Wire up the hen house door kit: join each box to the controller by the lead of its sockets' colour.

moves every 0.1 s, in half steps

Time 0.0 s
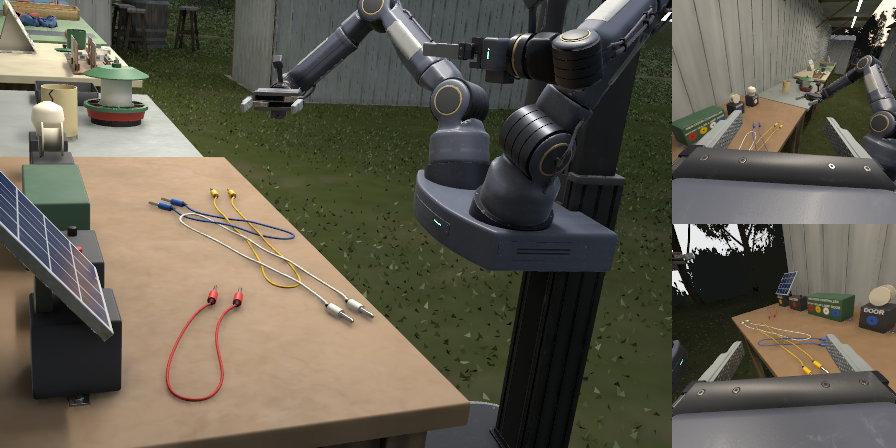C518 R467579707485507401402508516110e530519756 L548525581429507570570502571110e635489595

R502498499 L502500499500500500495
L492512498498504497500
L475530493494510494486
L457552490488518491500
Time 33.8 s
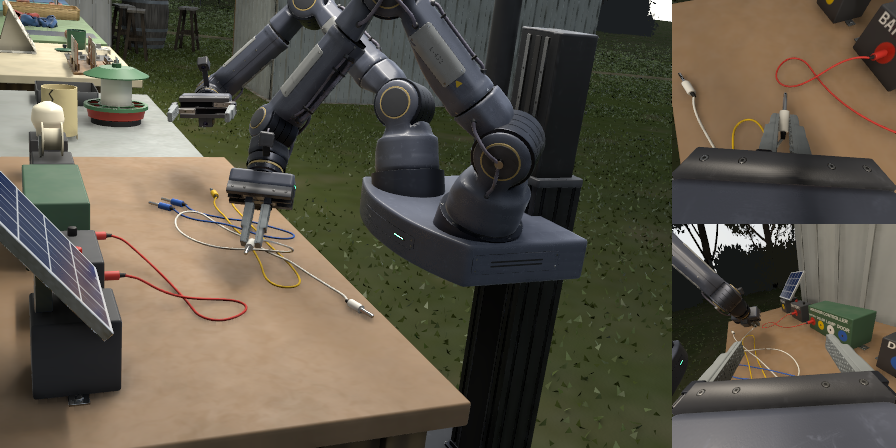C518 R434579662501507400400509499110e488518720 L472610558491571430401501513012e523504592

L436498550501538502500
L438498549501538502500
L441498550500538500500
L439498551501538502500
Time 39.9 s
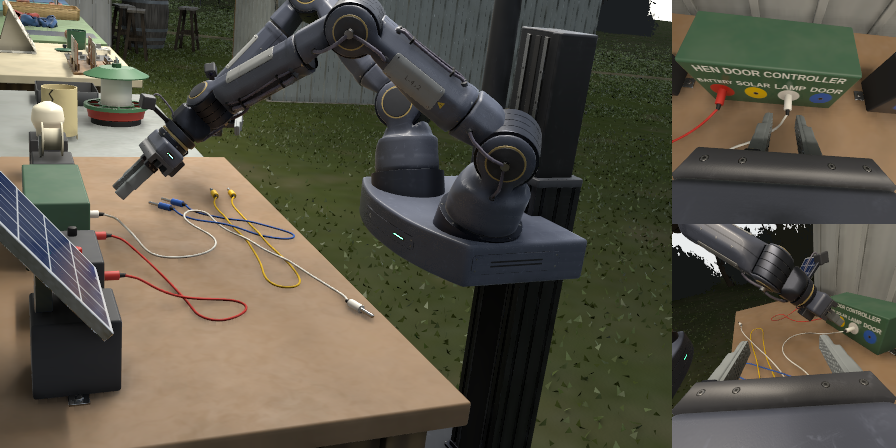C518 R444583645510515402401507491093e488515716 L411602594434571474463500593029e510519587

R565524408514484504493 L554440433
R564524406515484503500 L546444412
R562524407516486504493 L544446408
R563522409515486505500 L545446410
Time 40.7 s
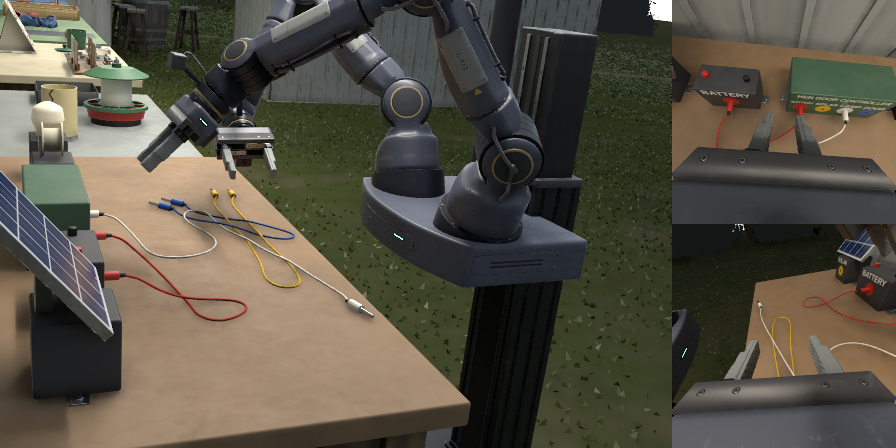C518 R471594606530536412405504470066e482511698 L430579557435571474463500593029e534499563

R562522412513486506493 L544446411
R563522409513484506500 L544446408
R560522411511486507493 L543448414
R560522411511486507500 L542448416
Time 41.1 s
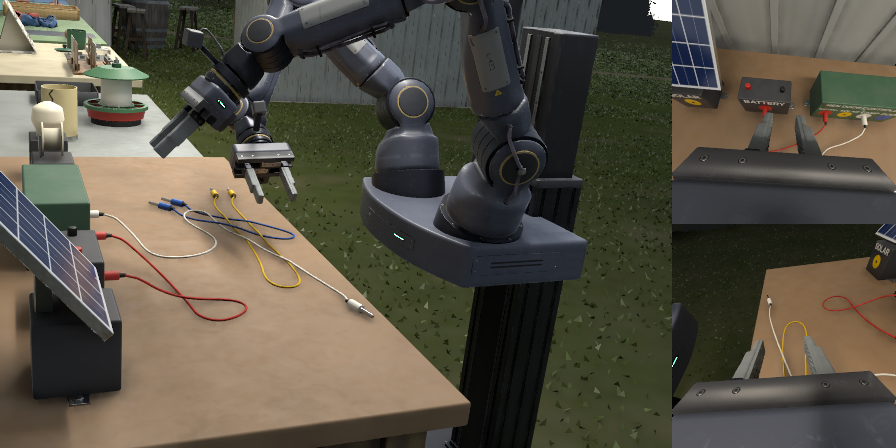C518 R484599586538545419409503459052e478513684 L439568538435571474463500593029e547495552

R561524410511486507494 L541450419
R561522413512486509500 L532462436498500501500
R560522411512486509493 L522470453
R560522411512486509500 L512484477
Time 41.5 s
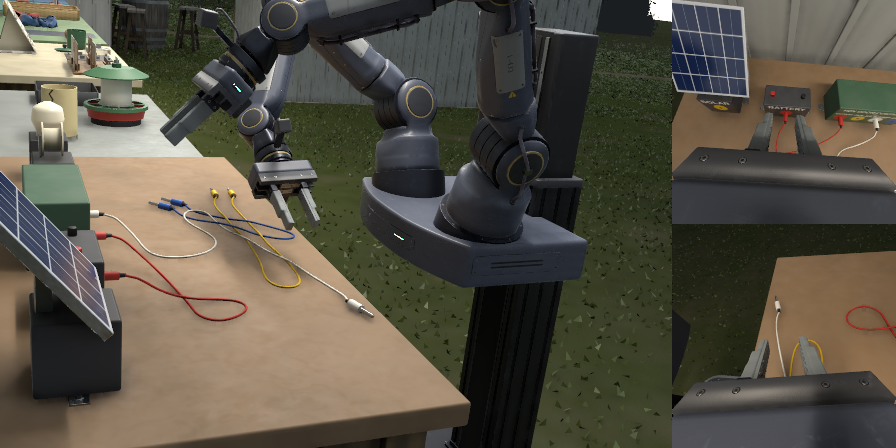C518 R497604567543554428414502450039e478514665 L445561525435571474463500593029e557494546

R559524414512486509494
R559524414510486510500
R554520421508488509497
R544516436507490508500
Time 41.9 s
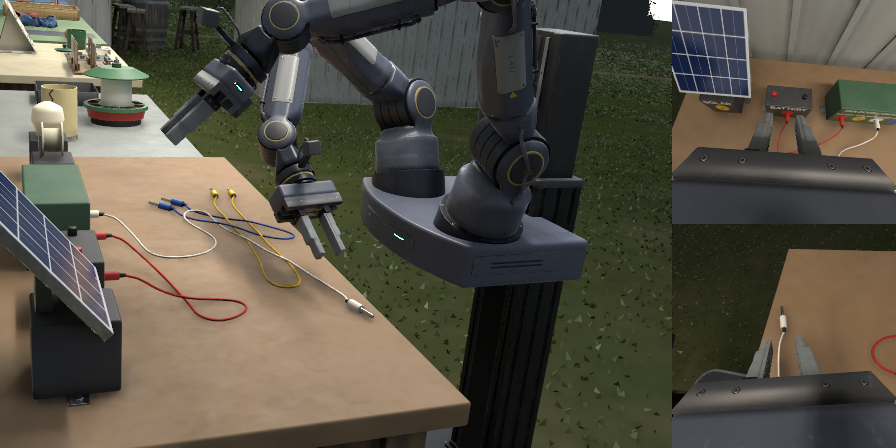C518 R509609549546562437419500441030e485516643 L445561525435571474463500593029e558494546

R529510458505494504500
R516504479502496503500
R506500494
R501498502500500500500
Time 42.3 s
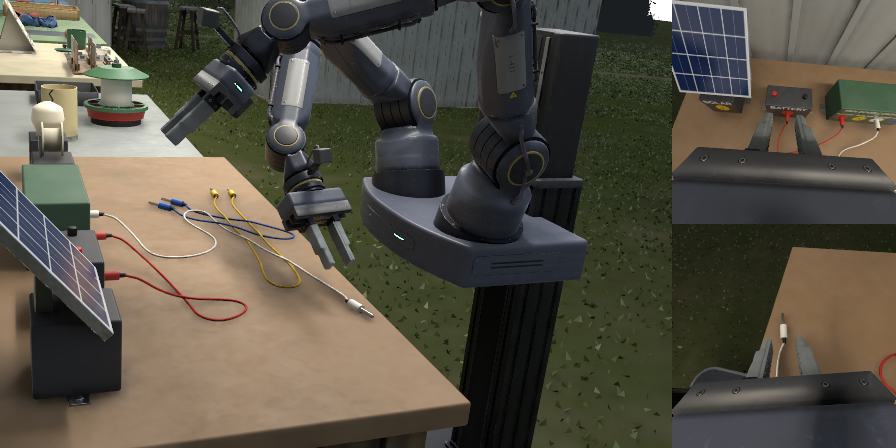C518 R512611544546564439421500439030e489517635 L445561525435571474463500593029e558494546

hold
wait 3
R502496503 L500498504
hold
L500498504
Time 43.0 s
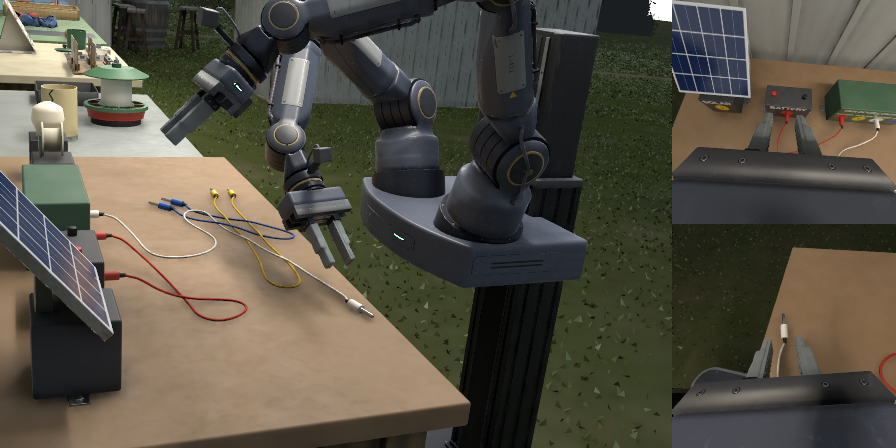C518 R512610545546564439420500439030e489517636 L445561525435571474463500593029e557494546

hold
hold
R511508491
R520518479
R530528467
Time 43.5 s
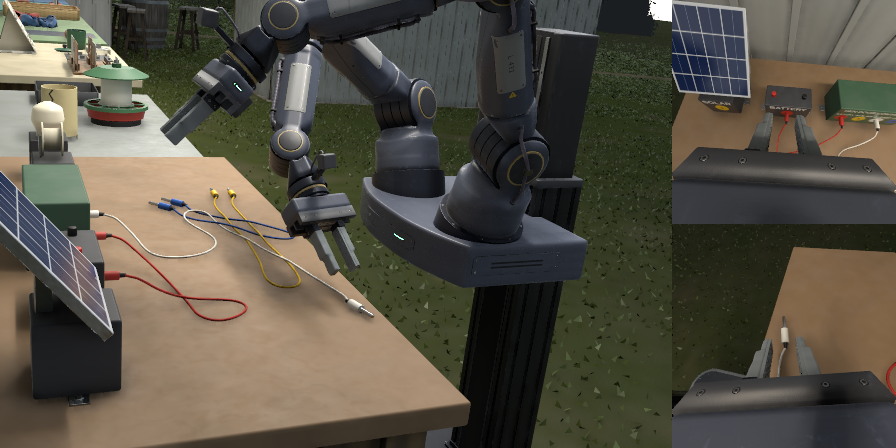C518 R514613541547564439421500439030e489519633 L445561525435571474463500593029e557494546

R531534462
R526536469
R516534484
R508530493
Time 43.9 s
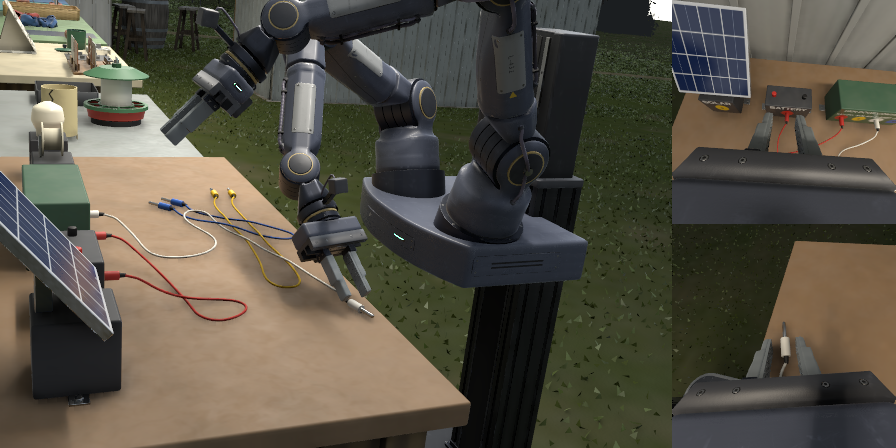C518 R519621536547564439421500439030e490526626 L445561525435571474463500593029e557494546

R505524497
R502512499
R501504502
hold
R502498503500500500470
